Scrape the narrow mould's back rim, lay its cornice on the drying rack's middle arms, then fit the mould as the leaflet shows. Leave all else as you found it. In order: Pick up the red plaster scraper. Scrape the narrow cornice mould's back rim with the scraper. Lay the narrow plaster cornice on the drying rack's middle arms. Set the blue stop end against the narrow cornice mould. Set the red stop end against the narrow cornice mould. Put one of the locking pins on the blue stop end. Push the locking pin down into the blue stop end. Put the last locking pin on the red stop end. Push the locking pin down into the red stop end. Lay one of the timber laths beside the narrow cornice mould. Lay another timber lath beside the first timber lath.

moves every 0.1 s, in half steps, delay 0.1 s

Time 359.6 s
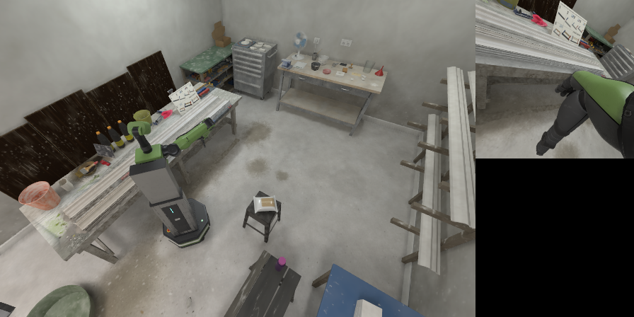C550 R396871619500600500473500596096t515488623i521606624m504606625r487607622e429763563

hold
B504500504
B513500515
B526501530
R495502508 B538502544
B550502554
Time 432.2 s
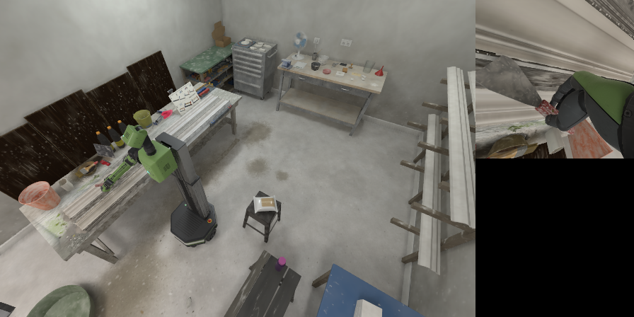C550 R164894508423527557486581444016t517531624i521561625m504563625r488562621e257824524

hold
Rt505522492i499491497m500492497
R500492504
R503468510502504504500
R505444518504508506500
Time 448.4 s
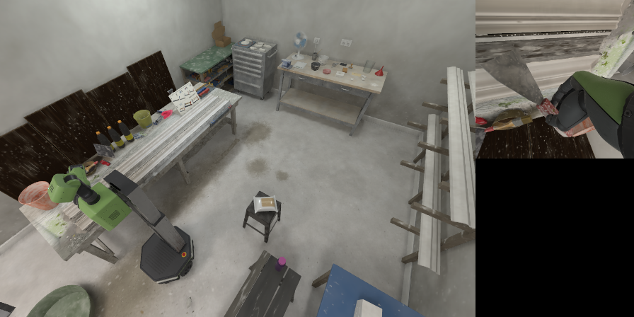C550 R138876483451511586456583465015t516533624i521563625m504563625r488555621e194782467

R532504545510510499500
R511502515
hold
R500500498t499524490
R502502504500502500500
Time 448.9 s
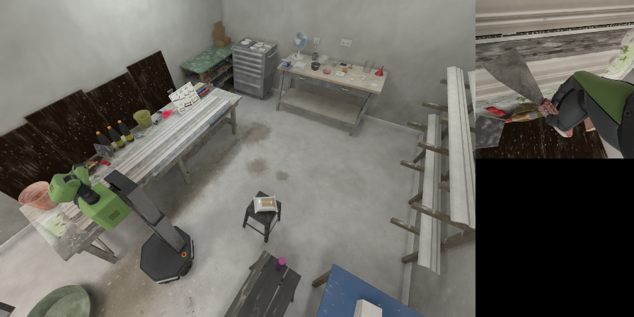C550 R143876491456506590455585472015t516533624i521563625m503563625r488555621e198784470

R512518529498504496500
R523530554495508492500
R530522566498510496500
R531510562500512498500
R521522540498510500500
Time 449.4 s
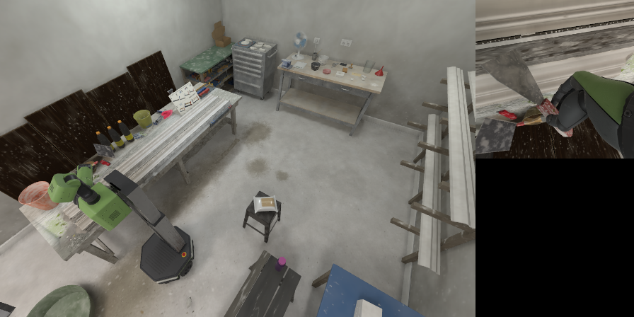C550 R149881503462509592456586474015t516533624i521563625m503563625r488556621e203788472

R508542521496510498500
R501550512496510498500
R499546508496510498500
R498534502496506500500
R496522494
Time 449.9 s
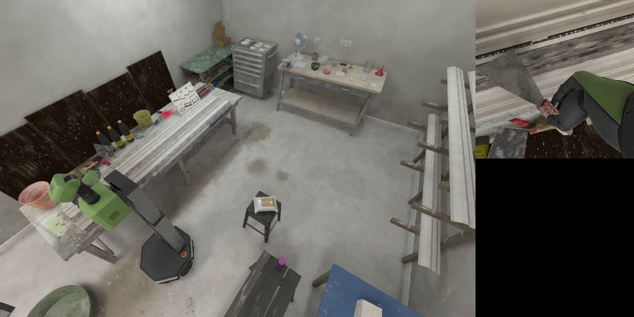C550 R151893509471512595454585475015t514533624i521562625m503564625r488556621e210801471

R489508483498498500500
R486502473498496500500i500488496m501488495
R483500469498494500500
R481500469498494500500t504525491r500499500
R481498469498494500500
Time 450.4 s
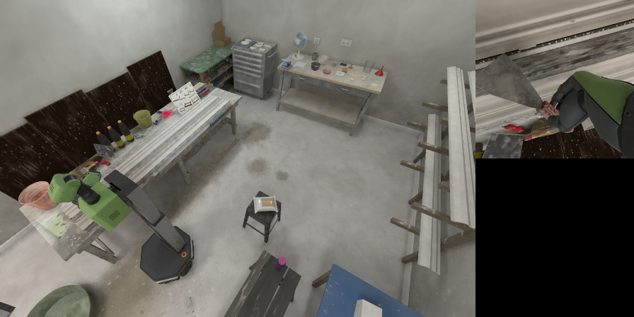C550 R147895503469514594456585472016t512532624i522561625m504564625r488556621e210804468

R481498469
R481498469500496500500t505524491i499490497r500501500
R481500469498494500500
R481500469498494500500t505523492m500489495
R481498469498494500500t505522492i499491497r500499500
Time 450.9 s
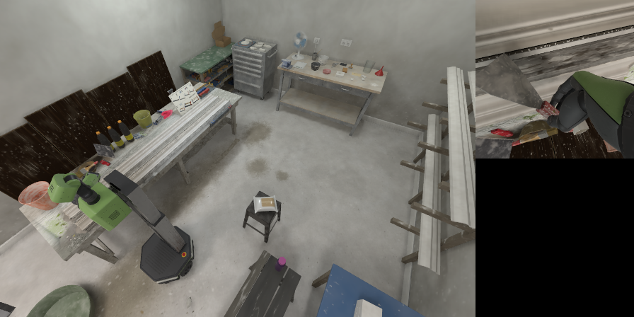C550 R142895495464516592457585469016t513532624i522561625m504564625r488556621e208806466

R481498469498494500500t505521492r500499500
R482498471498494500500
R489498483500496500500r500501500
Rt506523492
Rt506524491i499490497m501489495
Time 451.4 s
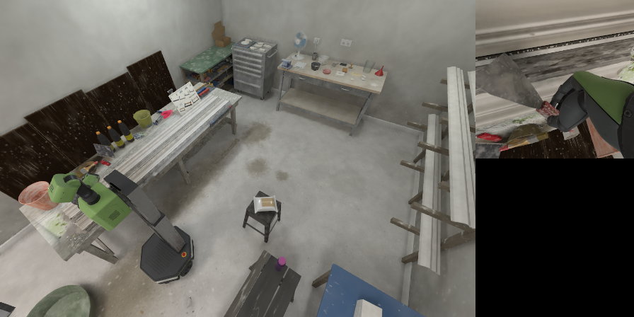C550 R138895488460517590460585466016t513531624i521561625m504564625r488555620e207807465

R500498500
Rt506525491r500499500
hold
hold
R502498500500500500500
Rt507524491
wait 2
R504468500504496504500
R510438501506492505500t507523492i500491497m500490496r500501500
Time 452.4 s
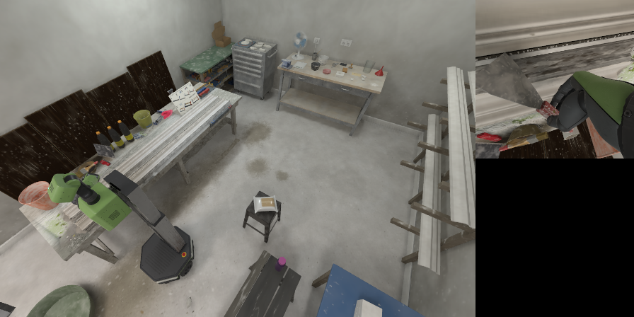C550 R138895488460517590460585466016t514532624i521561625m504564625r488555620e207807465

R515438513506494505500
R520454526506500503500t502522492i500488496
R525460532508502503500t500520493m501492497
R529462532508502501500t499519493
R531474538512504501500
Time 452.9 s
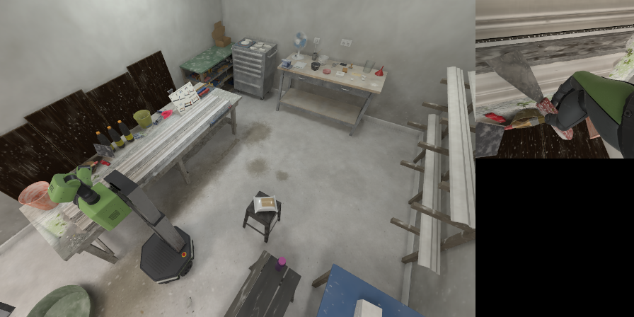C550 R143880494456509590458586471015t519533624i521563626m504562625r488555620e201789471

R534486543516508499500t499519493
R536496549514510499500
R532500549510512499500
R519500533
R507500509t498519493
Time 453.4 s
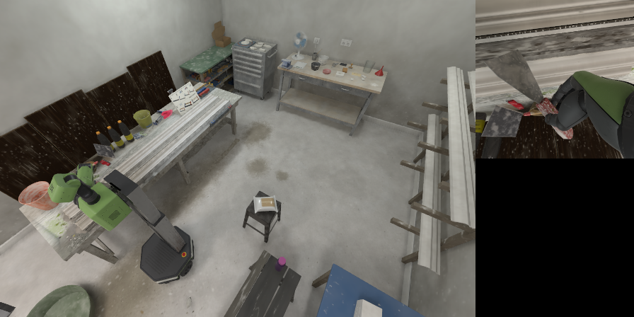C550 R152877506464500593456588483015t519533624i521563626m504562625r488556620e204787473

hold
hold
hold
hold
R500500500
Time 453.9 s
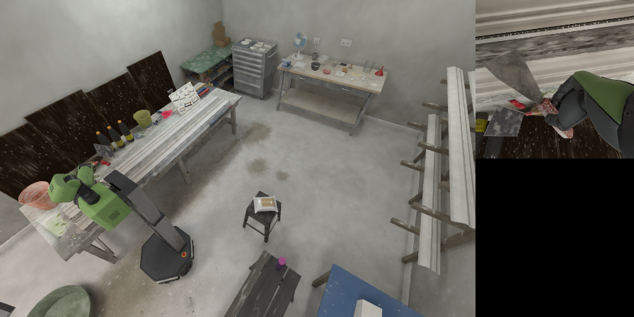C550 R152877506464500593456588483015t518533624i521563626m504563625r488556620e204787473

hold
R502500500
Rt498519493
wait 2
R468494473495504514500
R437486443488508527500
